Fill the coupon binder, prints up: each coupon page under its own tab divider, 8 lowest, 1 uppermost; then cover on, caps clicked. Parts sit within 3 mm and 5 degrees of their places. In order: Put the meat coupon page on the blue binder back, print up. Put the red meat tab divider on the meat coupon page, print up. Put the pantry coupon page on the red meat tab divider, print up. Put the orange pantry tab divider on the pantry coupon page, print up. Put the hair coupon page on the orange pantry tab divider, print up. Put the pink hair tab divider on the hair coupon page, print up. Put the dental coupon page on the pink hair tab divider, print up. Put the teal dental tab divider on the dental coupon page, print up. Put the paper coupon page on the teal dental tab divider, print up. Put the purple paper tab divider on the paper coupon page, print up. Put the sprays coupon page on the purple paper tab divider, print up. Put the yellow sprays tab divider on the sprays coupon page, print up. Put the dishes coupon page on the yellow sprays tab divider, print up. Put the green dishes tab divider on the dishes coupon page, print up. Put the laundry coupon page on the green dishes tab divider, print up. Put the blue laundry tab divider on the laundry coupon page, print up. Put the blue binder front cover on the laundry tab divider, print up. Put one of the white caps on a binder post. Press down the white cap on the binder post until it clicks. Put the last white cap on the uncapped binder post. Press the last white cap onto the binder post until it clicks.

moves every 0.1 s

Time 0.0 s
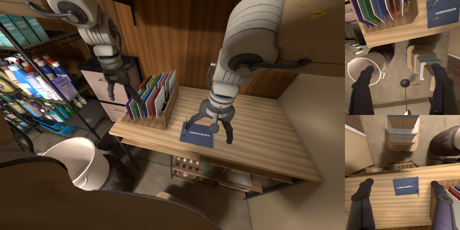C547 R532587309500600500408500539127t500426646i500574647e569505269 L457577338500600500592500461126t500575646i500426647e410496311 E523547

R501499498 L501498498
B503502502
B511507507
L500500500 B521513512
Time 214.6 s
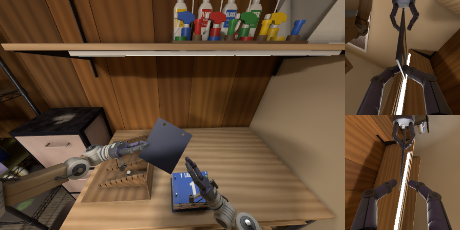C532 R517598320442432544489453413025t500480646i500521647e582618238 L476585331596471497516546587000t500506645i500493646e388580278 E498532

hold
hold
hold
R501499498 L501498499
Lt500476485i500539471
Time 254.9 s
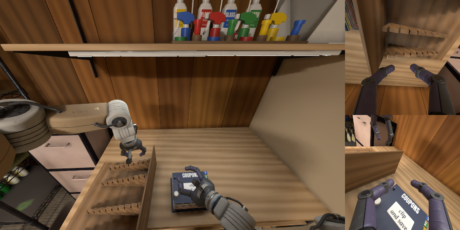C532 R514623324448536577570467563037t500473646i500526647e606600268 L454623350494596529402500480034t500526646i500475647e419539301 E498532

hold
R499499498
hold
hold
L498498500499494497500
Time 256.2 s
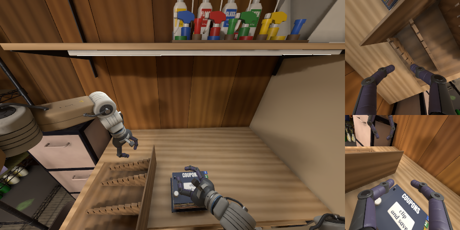C532 R513623324448536577570467563037t500473646i500526647e606600268 L448621354511598515444519419034t500526646i500475647e412541299 E498532

L490497503495473487500
L492497502496479490500
L495498501497485493500
L498499500499492497500
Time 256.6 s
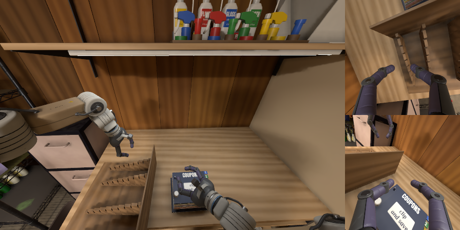C532 R513623324448536577570467563037t500473646i500526647e606600268 L445621356521597514478519404034t500526646i500475647e408544298 E498532

hold
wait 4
L501498498
hold
L501498497
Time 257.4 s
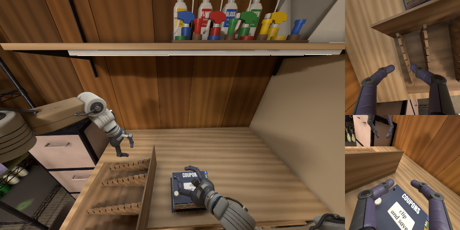C532 R513623324448536577570467563037t500473646i500526647e606600268 L445621356521597515478519404034t500526646i500475647e407544298 E498532

hold
hold
L504492494501500498500
L510483489502500497500e490492495
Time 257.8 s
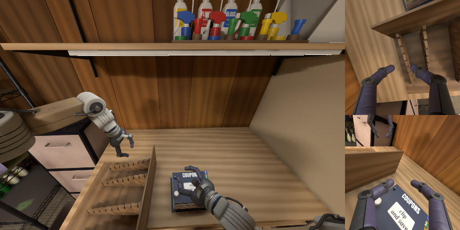C532 R513623323448536577570467563037t500473646i500526647e606600267 L445620355522596515479520404034t500526646i500475647e406544297 E498532

L516474482502499496500e484484493
L521466477503499494500e483483491
L522463474503499494500e483484490
L524461474503498494500e487483491
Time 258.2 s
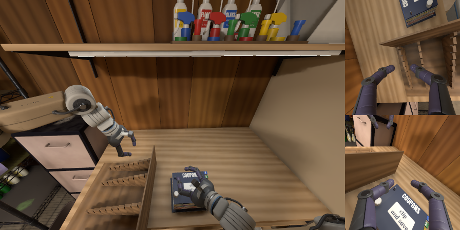C532 R513623323448536577570467563037t500473646i500526647e606600268 L454608347528594520482526405034t500526646i500475647e398537293 E498532

L525461473503498493500e489484491
L524461474503499493500
L523462475503499494500
L522464476503499494500
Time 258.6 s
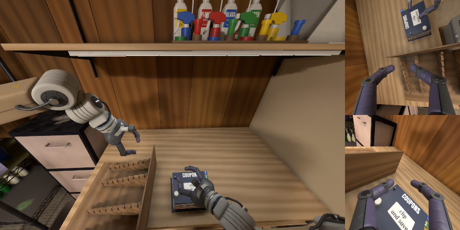C532 R513623324448536577570467563037t500473646i500526647e606600268 L464591336536589526487533406034t500526646i500475647e394530290 E498532

L518472481502499495500
L512481487501500496500
L506490493
hold
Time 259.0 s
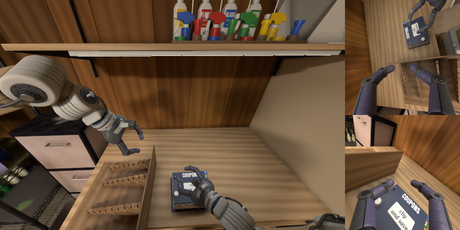C532 R513623324448536577570467563037t500473646i500526647e606600268 L470582331541587529490536407034t500526646i500475647e393528289 E498532

L500498499500500500500
hold
L500500497t500494500i500506500
L496507491497500500500
L490516484494499500500
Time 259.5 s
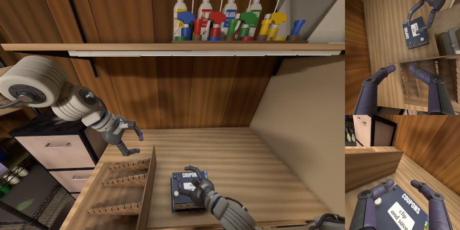C532 R513623324448536577570467563037t500473646i500526647e606600268 L469584329541587527490534407027t500522646i500478647e392528288 E498532

L483528474491498499500t500493498i500510497
L478538466488498499500t500499500i500501500
L476543461486498499500e475523485
L476543460486498499500i500497501
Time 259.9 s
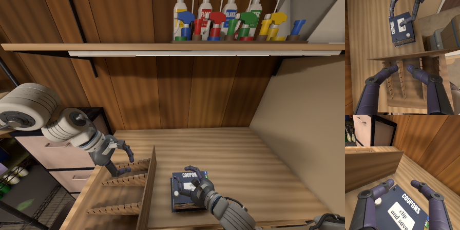C532 R513623324448536577570467563037t500473646i500526647e606600268 L462597318541590516492521403017t500517646i500483646e383537284 E498532

L476543460485498499500
L476543461485498500500t500501500
L475544460485497500500
L475543461486497499500
